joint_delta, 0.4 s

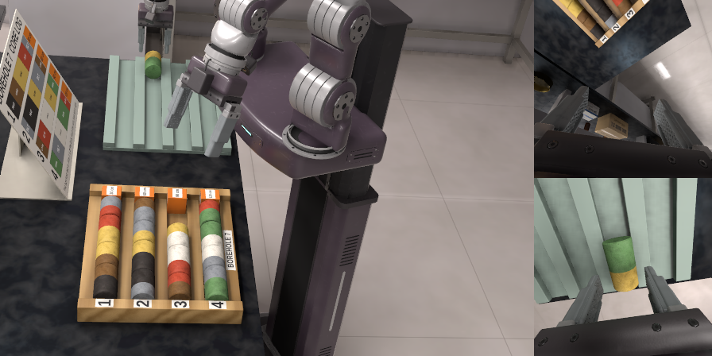R joints 87 57 9 86 0 28 23, 85 -641 937, 0 0 -100, 94 -34 0, 61. L joints 19 -2 -12 129 0 41 0, 378 296 1295, 37 13 -92, -32 95 0, 94. Torso joints 841. Base. Camera 883 1377 2080, -42 -69 -58, -89 44 13

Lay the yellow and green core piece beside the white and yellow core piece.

R505544500461500495496500 B500500500
